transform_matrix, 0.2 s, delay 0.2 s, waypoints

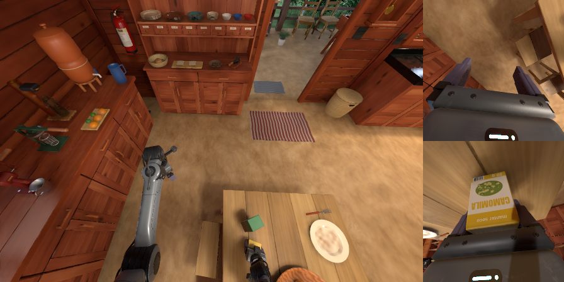R 121 -247 72, 39 -23 -89, 50 87 0, 78. L 561 156 395, 3 -5 -100, -89 -45 0, 94. Base. Camera 229 -15 1132, 54 -11 -83, -21 -98 0
right matrix: -0.773 0.497 0.393 0.121 0.443 0.868 -0.226 -0.247 -0.453 -0.001 -0.891 0.072; gripper: 0.078
left matrix: 0.452 -0.891 0.028 0.561 -0.890 -0.453 -0.051 0.156 0.058 -0.002 -0.998 0.395; gripper: 0.094
base: 0.000 0.000 0.000

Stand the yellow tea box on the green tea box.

right matrix: -0.806 0.429 0.409 0.122 0.382 0.903 -0.195 -0.247 -0.453 -0.001 -0.892 0.135; gripper: 0.073
left matrix: 0.452 -0.891 0.028 0.561 -0.890 -0.453 -0.050 0.156 0.058 -0.003 -0.998 0.396
